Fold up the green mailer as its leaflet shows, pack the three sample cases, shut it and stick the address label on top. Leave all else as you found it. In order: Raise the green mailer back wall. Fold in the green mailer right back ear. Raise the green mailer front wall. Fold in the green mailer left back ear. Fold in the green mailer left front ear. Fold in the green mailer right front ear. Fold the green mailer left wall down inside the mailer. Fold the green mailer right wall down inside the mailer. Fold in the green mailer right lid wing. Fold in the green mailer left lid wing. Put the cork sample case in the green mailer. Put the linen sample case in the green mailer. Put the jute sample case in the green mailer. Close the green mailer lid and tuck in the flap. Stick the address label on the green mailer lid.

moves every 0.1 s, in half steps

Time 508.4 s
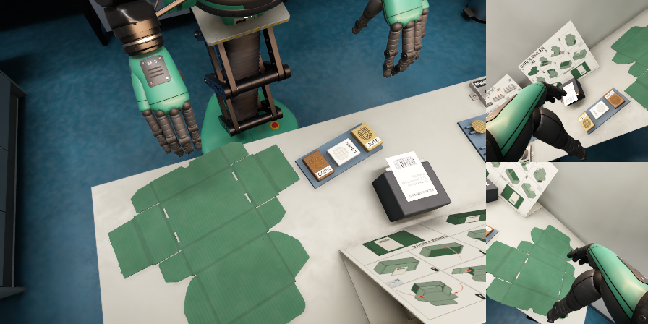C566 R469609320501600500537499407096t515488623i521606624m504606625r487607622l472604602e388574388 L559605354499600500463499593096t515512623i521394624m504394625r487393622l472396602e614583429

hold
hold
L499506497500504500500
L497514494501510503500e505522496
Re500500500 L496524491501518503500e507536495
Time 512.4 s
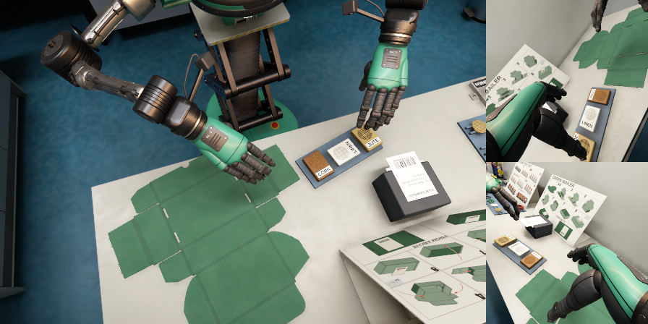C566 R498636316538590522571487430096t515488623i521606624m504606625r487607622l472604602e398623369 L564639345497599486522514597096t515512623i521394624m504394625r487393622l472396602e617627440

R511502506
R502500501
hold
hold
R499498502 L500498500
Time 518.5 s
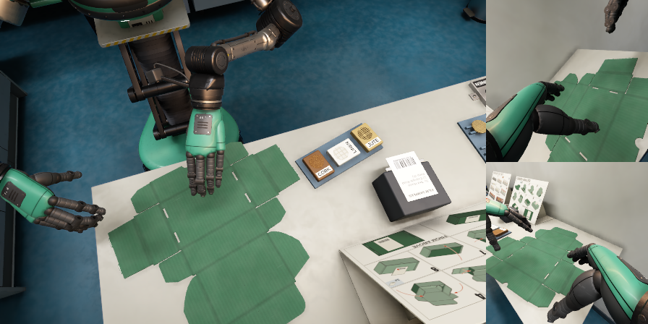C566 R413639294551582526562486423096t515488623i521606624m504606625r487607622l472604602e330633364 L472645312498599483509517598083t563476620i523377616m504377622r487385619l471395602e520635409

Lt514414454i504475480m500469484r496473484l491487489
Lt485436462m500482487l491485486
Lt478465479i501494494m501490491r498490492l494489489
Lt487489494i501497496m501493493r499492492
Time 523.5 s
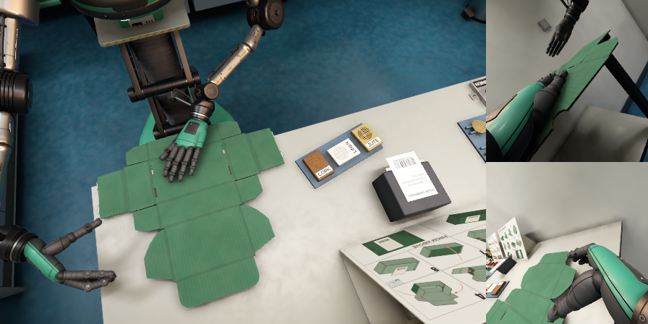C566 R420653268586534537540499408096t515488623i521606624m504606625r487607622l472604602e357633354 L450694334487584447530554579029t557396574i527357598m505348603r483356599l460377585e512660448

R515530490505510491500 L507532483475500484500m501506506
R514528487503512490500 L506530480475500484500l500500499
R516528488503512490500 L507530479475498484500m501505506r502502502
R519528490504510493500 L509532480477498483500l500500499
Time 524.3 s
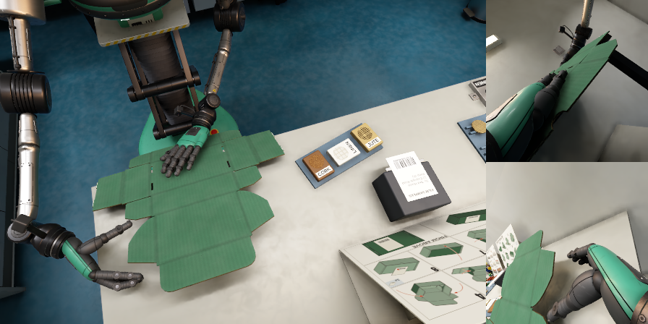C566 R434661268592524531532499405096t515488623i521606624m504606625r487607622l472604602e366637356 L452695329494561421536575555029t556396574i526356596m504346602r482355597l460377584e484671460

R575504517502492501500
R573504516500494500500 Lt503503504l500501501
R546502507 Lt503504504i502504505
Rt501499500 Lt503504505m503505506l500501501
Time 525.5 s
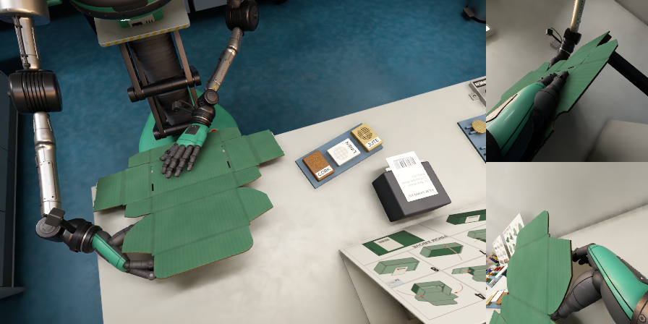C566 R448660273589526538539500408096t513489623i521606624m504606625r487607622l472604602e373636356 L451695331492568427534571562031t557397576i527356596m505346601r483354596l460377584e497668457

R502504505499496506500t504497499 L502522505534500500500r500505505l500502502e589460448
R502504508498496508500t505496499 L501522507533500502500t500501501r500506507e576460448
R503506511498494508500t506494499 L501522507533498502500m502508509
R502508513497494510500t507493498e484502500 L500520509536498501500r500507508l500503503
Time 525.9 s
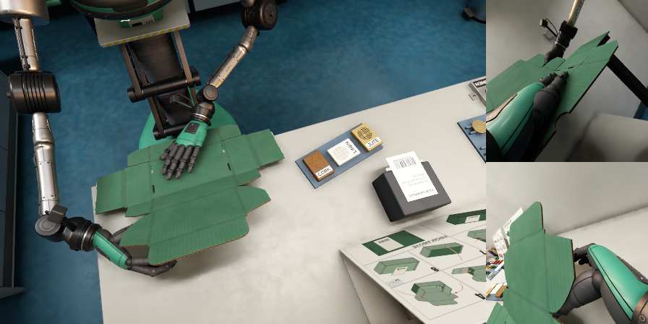C566 R448661275586532541543499410096t512492624i521606624m504606625r487607622l472604602e371637356 L451695333489578438532561572032t556398576i527356596m505345600r483353595l460376584e510662450

R503508515496494512500t508492498 L500518509538500502500t500500501
R502510517495494513500t508491498 L501518512539500503500t500499500l500503503
R504512518494494515500t508492498 L498518512537500504500m501508508r500507507l500503504
R505506521491490520500t508493498 L500520509530500500500r500507507
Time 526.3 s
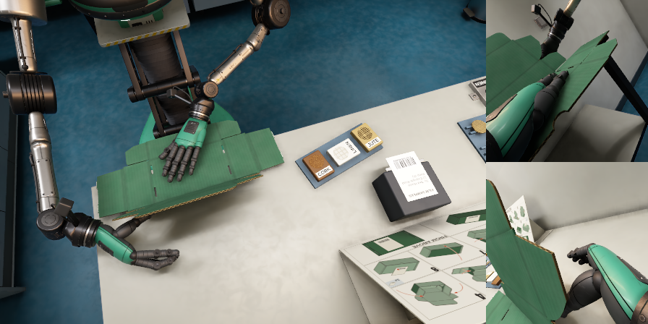C566 R448663279580542543547499412096t513489623i521606624m504606625r487607622l472604602e368638357 L450694336485587453530550582031t557397575i527356597m505346601r482355597l460378585e518655444

R506500526487486525500 Lt497500501m501508508
R505496528483486527500t507493498 Lt499501501i501504504l500501501
R505498528482486529500 Lt500501501
R505498528482484529500 Lt499500502r500505506
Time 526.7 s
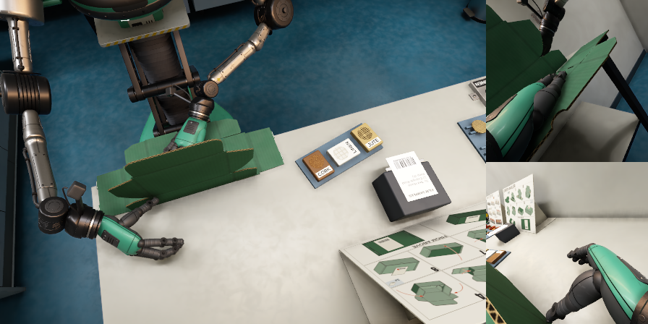C566 R449663284566561544556499417096t518487623i521606624m504606625r487607622l472604602e364637356 L450694336485588456530547583029t554396574i527357597m505347602r482356598l460378586e519654442

R506498526483484527500 Lt500501501
R506500526481484526500t502496498 Lr500505505l501500500
R505502525480484525500 Lt501501501r500505505
R505504525480484525500t501496499 Lt501501502m501506507
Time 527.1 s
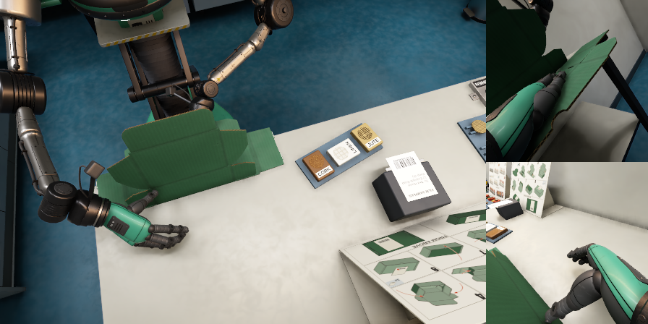C566 R450663289548578541566499425096t518487623i521606624m504606625r487607622l472604602e362635355 L450694336485589456529546584029t553396574i527357597m505347602r482356598l461378586e519654442

R504506527478484524500t500496499 Lt502501502
R502506526478486524500 Lt501501502m501506507l499500500
R503508524476490523500t499496499 Lt502502501m501505506r500504505
R501510523474492523500t498497499 Lt503502501m501507507l500499500
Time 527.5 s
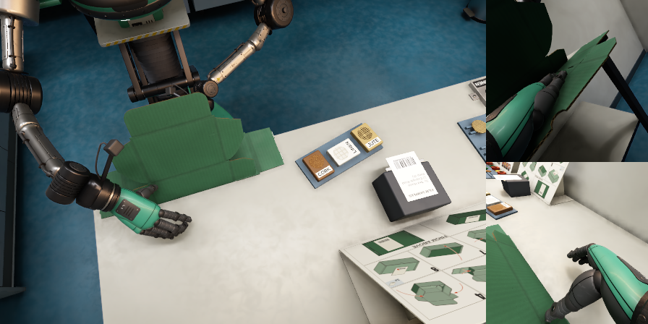C566 R450664294531589532572500431096t519487623i521606624m504606625r487607622l472604602e360634355 L450694336485589456529546584029t555396574i527357597m504347602r482356598l460378586e519654442

R500512521477494522500t498497499 Lt502502502m501509508r500504504
R498508512485496515500t497497499 Lt502502502r500506506
Lt502502502m501506506
Rt497497499 Lr500504504l500500499
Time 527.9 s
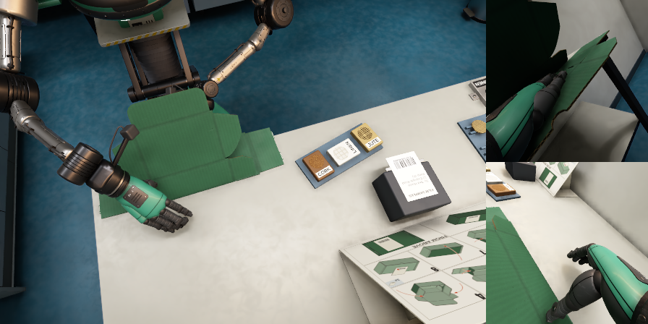C566 R450666297518596520575500434096t517487623i521606624m504606625r487607622l472604602e358634355 L450694336485589456529546584029t555396574i527357597m505347602r483356598l460377585e519654442

hold
R500504496502502496500t498502501i500498501m500497500r500497500l500498501
R497500485510508490500t499505502i500497501r500495500l500497502
R495494472518516480500t499511503i500494502m500496500 Li500504504m500506506l500500501
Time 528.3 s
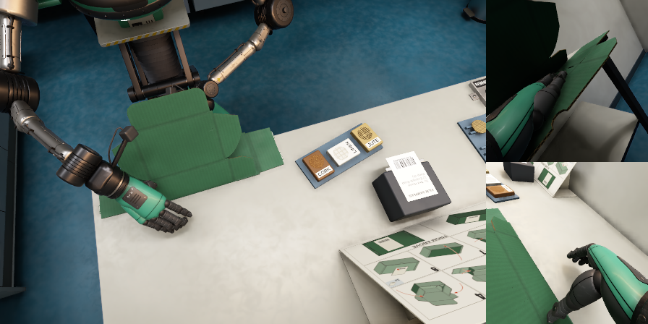C566 R450666296521595523573500432096t515488623i521604625m504604625r488604622l472603603e358634355 L450694336484589457529546584029t555396574i527357597m505347602r483355598l460377584e519654442

R496490466521520477500t500516504i500492502m500496500
R493492467522520476500t500515503i500492502m500495500r500495500l500496502
R490494468520520475500t501513502i500493501m500495500r500495500l500496502 Ll500500499
R487500468521520473500t501509501i500495501 Li500504505m500506507l499499498
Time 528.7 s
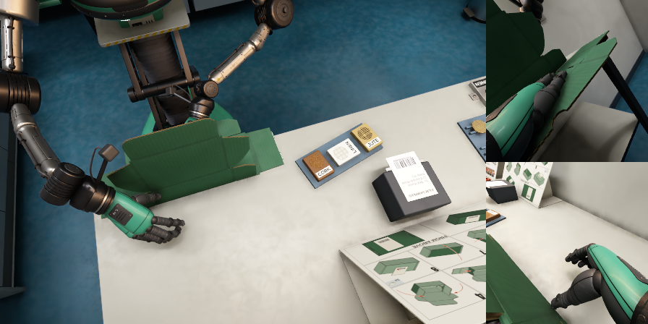C566 R448663290541585532563500422075t515507627i521594627m504598625r488598622l472599605e358635355 L450694336484589457529546584029t555396574i527357596m505347602r483355598l460377585e519654442

R486506467521518473500t501506500i500496500m500497500 Ll499500500
R483510468520516472500t500500499i500499499m500499500r500498500l501498501 Ll500500501
R475512471517516473500t500501499i500499499m500498500r500497500 Lt503502501
R465512472516516475500t500502499i500498500m500497500r500497500l500497501 Ll500500499
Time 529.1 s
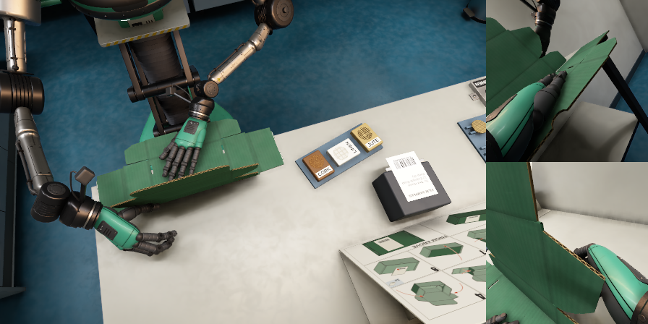C566 R446664285559572537554500416067t515512627i521590627m504596625r488596622l472597606e358639357 L450694336484589457529546584029t555396574i527356597m504346602r482355598l460376585e519654442

R453514477515516476500t500505499i500496500m500496500r500496500l500497501e474518515 Lt502502501
R445514484512514477500t500500499i500498500l500497501
R445512493511514479500t500502499i500497499m500496500r500496500l500497501 Ll500499499
R452512508510512481500t500505498i500494499m500494500l500498501
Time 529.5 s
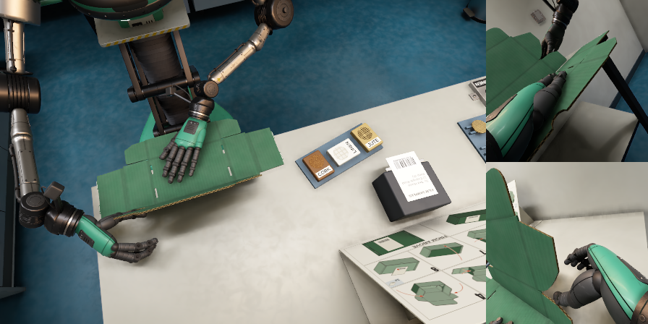C566 R435666281576555535543500410059t516515626i521587627m504592625r488591622l472592608e352643362 L450694336484589457529546584030t554396574i527356597m504347602r482355598l460377586e519654442

R471508530508512486500t500508498i500492499m500492500 Lm500506506
R486506547506510489500t499487499i500502499m500498500r500498500l500498501 Lt501501502l500499498
R503504554506510489500t498480499r500498500 Lt500501502
R516504550506510489500t498495500i500497500m500497500r500497500l500496501 Lt499501502i501505504r500504504
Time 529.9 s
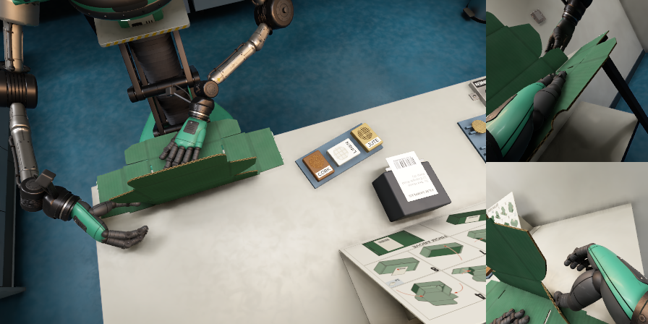C566 R431667288582547532536500407054t516516624i521583625m504586625r488589622l472591609e343650371 L450694336484589457529546584029t554396574i526356597m504347602r482355598l460377585e519654442

R522500539503508490500t500502500i500495500m500491500r500493500l500491500 Lt498501502l500500499
R520500527t502503500i500495500m500490500r500489500l500489500 Lm501506506
R517502516502502496500t502503500i500495500m500495500r500495500l500497499 Lt497500502i501506506
R515502510t501499500i500499500m499500500r500495500l500497500 Lt498500502i501505505
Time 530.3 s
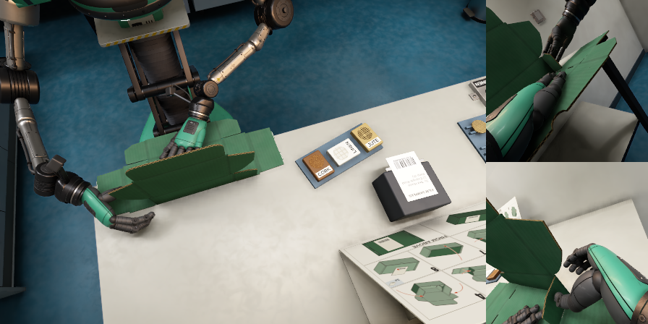C566 R434666295586542528531500405049t514515624i521580625m504578625r488580622l472580609e340653376 L450694336485589456530546584029t553396574i527357597m504347602r482356598l460378586e519654442

R514502508501502498500t501504500i500497500m500499500 Ll500499498
R513502505t501511499i500495499m500497499l500498500 Ll500499497
R513502505501504498500t502517498i500491499m500494499 Lt496500502
R513502505t501512498r500493500l500494500 Li501505506l500499497
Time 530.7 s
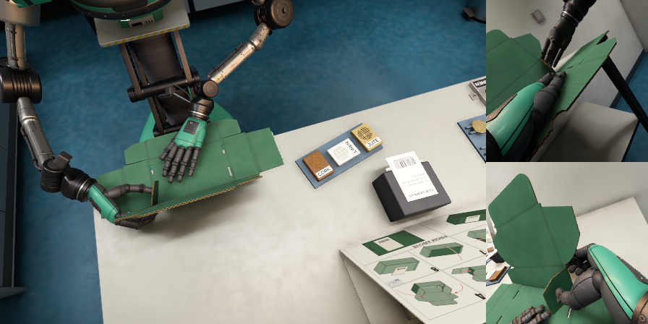C566 R437666297587541527529500404035t515524623i521574625m504574625r488577622l472578609e341654377 L450694336485589456530546584028t553396575i526357597m504347602r482356598l460378586e519654442

R512502507t501510498i500493499m500496500 Lr501503504l500499497
R511500506500502500500 Ll499498496
R509502505t501508499i500492499m500495500r500496500l500496500 Li502504505m502506506l499497495
R506502501t501507499i500492499m500495500r500495500l500495500 Ll499497494
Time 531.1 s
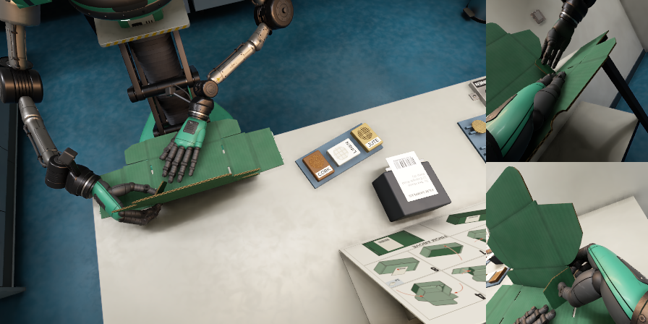C566 R439666299588541525528500404021t516533622i521569624m504570625r488569622l472572609e341655377 L450694336485589456529546584029t552395575i526357597m504347602r482355598l460377586e519654442

R506500501t500507499i500492499m500495500r500495500l500495500 Lr501503503l499496494
R506500501t500504499m500496499r500495500l500495500 Lm502506507l500498497
R507502504t500505499i500494499 Ll500499499
R507502504 Lt497500501
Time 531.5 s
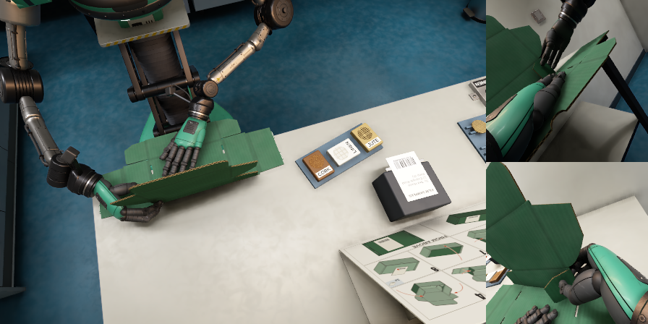C566 R440666299588541525528500404012t515537622i521564624m504564624r488563622l472565609e341655378 L450694336485589456529546584029t552395575i527356597m504347602r482355597l460376584e519654442

R508500502t501506499i500493499m500497500r500498500l500498500
R506500501t501506499i500493499m500497500r500497500l500497500
R506500501m500497500r500497500l500497500
R505502503t501506498i500493498m500497500r500497500l501496500e496496498 Lr501503504
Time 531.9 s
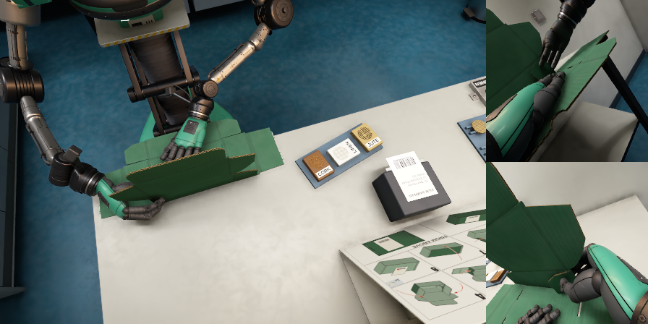C566 R441666300588541525528500404006t515541621i521561624m504561624r488561622l472563609e341655378 L450694336485589456529546584029t551395574i527356597m504346602r482355597l460375583e519654442

Ri500493498m500497500r500497500 Li502504504
Rm500497500
R503502499t501505499r500497499l500498500 Lr501502502
Rt502506498m500497499 Li501505505
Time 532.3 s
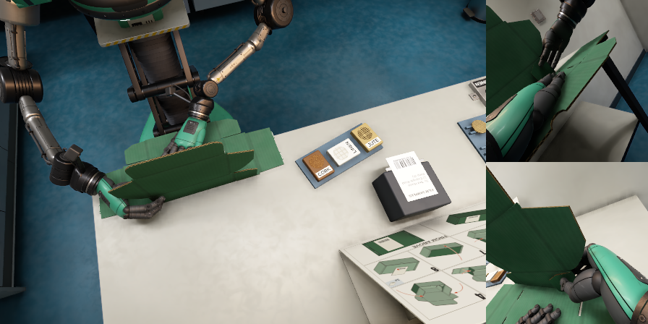C566 R442666300588541525528500404002t515541621i521559624m504559624r488558622l473559609e341654377 L450694336485589456529546584029t551395574i527356596m504346602r482355597l460375583e519654442

Ri499494499 L504522502509500496500
Rt502506498l500499500 Lm502507507r501503503
Rt501505499 Lr501504503
Rt501503499i500496499m500498500r500499500
R500502500t500501500i500499500m500499500 Lr501503504
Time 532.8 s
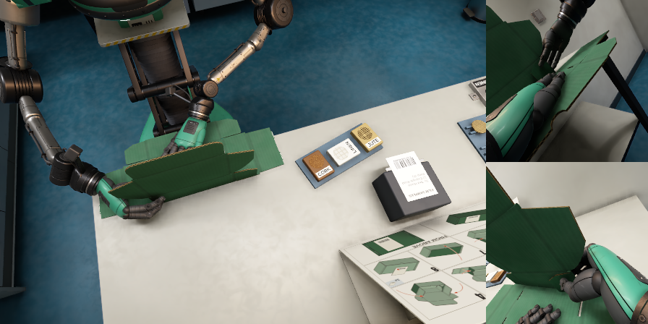C566 R442666300588541525528500404002t515541622i521558625m504559624r488558622l473558609e341654377 L450694336485589456529546584028t551395574i527357597m504347602r483356597l460375583e519654442

R496502500t500500499i500501500m500501500r500501500l500501500 Lr501502503
R492502498t500499500i500501500m500502500r500501500l500502500 Lr501503504
R488500496t500501499i500499499m500499499r500499500l500501500 Li501505506
R485500494t500501499i500499499m500499499r500499499l500501500
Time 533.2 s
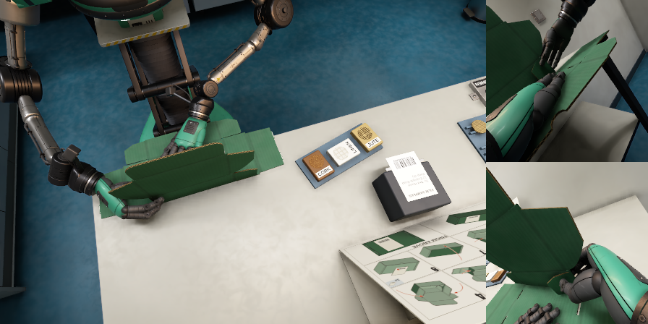C566 R440666300588541525528500404007t515539622i521561625m504561625r487560622l472559609e340654378 L450694336485589456529546584029t551395574i527356596m505347602r483355597l460375583e519654442

R480500491500498500500t500498499i500502499m500502499r500503499l500504500
R473502488500496500500t500487502i500510500m500510500r500513499l501510500
R465500486501494503500t500490502i500505500m500506500r500508500l500508500 Li501505505
R447494485497488510500t500488502i500509500m500508501r500508500l500509500 Lr500503504
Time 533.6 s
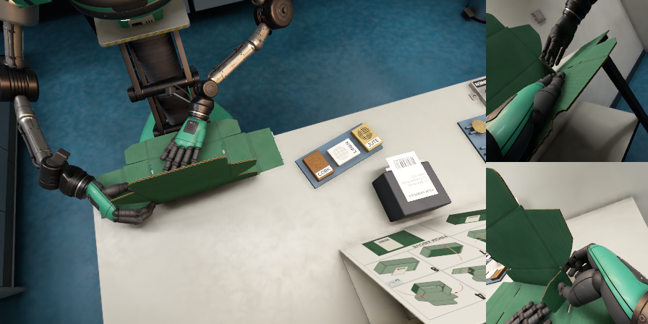C566 R435666298587541528530500405023t515530623i521569625m503568624r487569622l473567609e338653378 L450694336485589456529546584028t551395574i527356597m505347602r483355597l460375583e519654442

R433484485493482517500t500494501i500505500m501502501r500502500
R448480495491476520500t500491501i500508501m501507501r500507500l500509500 Lm501507507
R475478505490472519500i500503500m500505500 Lr500502502
R492476511488470518500t500495500i500501500 Lr500503503
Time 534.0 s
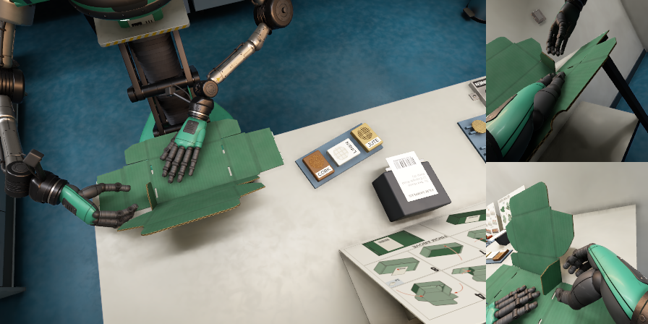C566 R424662298575554538545499411040t515521624i521576625m504574625r487575622l473577610e334647373 L450694336485589456529546584028t551395574i527357597m505347602r483355598l460375583e519654442

R493476512487470520500 Lm501506507r500502502
R493478512487470520500 Li500505505r500503503
R496478512488468518500t500499500
R501480512486468517500 Lr500504503
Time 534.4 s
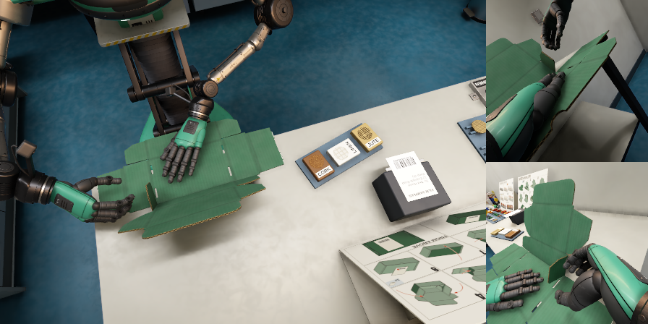C566 R422658302557567547564499424042t515518624i521576625m504575625r487576622l473578609e336642367 L450694336485589456529546584028t551395574i527357597m504346602r482355597l460375583e519654442

R504482509484470517500 L502524501509498496500i501505506
R508486511483470514500 Lm501506506
R512488511480470512500 Lr500504504
R515488510478470511500
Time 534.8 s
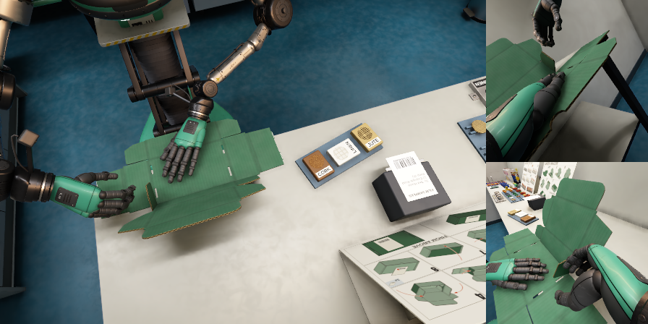C566 R423655305539579548580497440043t515518624i521576625m504575625r487576622l473578609e339638362 L449694336485589456529546584028t550395574i527356597m504347602r482356597l460375583e519654442

R518488509480470512500 Li501505505
R517490511481472510500
R517492511481472510500
R517490511479470509500 Lr500503504
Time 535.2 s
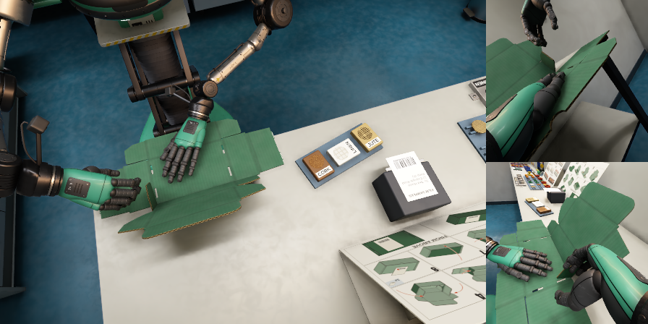C566 R426653308522588542591497459043t515518624i521576625m504575625r487576622l473578609e344634358 L449694336485589456529547584028t550395574i527357597m504347602r482356597l460375583e519654442

R517490511478470511500
R519492510480470512500 Lm501506507r500504505
R522494510479470509500 Lr500503504
R527496510479470505500 L503522499
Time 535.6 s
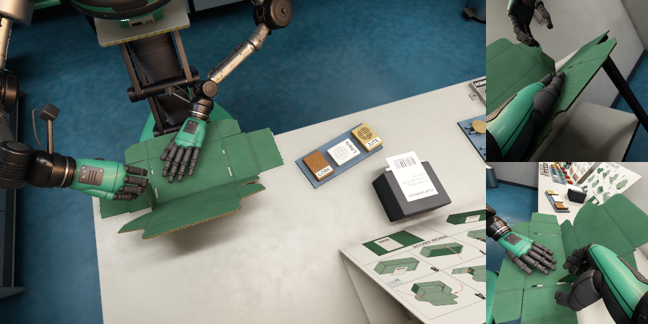C566 R430651310507595531598499480043t515518624i521576625m504575625r487576622l473578609e349631355 L449694336485589456529547584028t550395574i527357597m504346602r482355597l460375583e519654442

R528498511478470502500 L503522499511498497500t499500501m501505506
R531498510478470499500 Lm501505505
R531500510478470499500 Lt498500501
R534500509478470499500 Lm501505505
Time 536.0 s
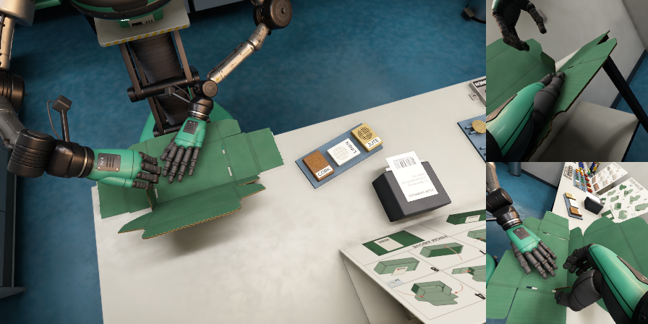C566 R436650312501599515600499503043t515518624i521576625m504575625r487576622l473578609e353630353 L449694336485589456528547584028t550395574i527357597m504346602r482355597l460375583e519654442

R532500508479472500500e518490492 Lm501506506
R520502504488482501500
R507502499496494500500
Lm501506506
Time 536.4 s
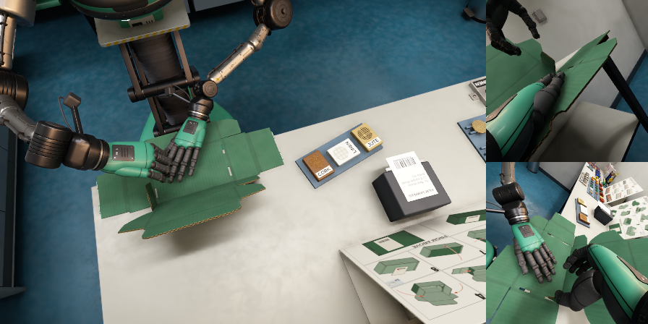C566 R440650313499600505599500516043t515518624i521576625m504575625r487577622l473578609e356629352 L449694336485589456528547584028t550395574i527357597m505347602r482355597l460375583e519655442

Li500505506
hold
hold
R500502496 Li501504505m501506506
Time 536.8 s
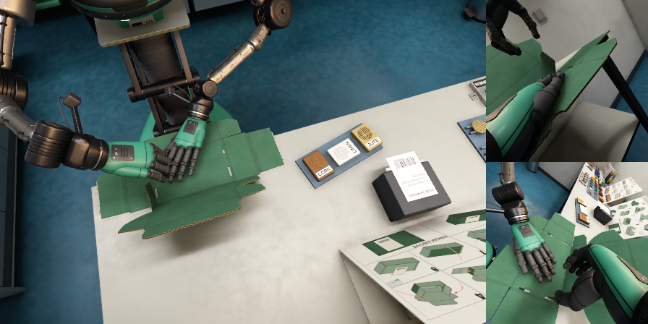C566 R440650313499600505599500516043t515518624i521576625m504575625r487576622l473578609e356629352 L449694336485588456528547584028t550395574i527356597m505347602r482355597l460375583e519655442

R501504494 Li501505505
Li500506506
Li500507507m501507507
Li500504505
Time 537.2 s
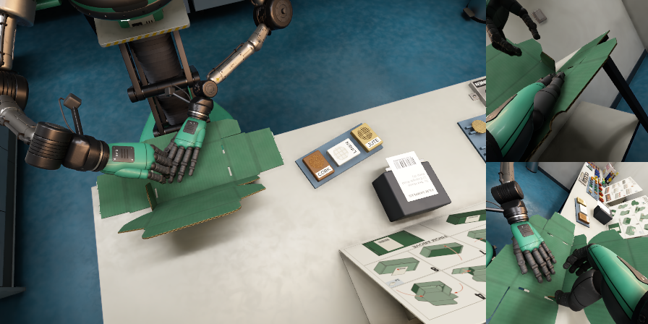C566 R440651313499600505599500516043t515518624i521576625m504575625r487576622l473578609e356629352 L449694336485588456528547584028t550395574i527357597m505347602r482355598l460375583e519655442

Li500505505r500503503
R504502500 L506504506513498498500m501507507
R513504505497498501500 L511468513516498500500i500506506m501507508
R519504510495496502500 L526440523508500502500t501500501i500504504m500506507
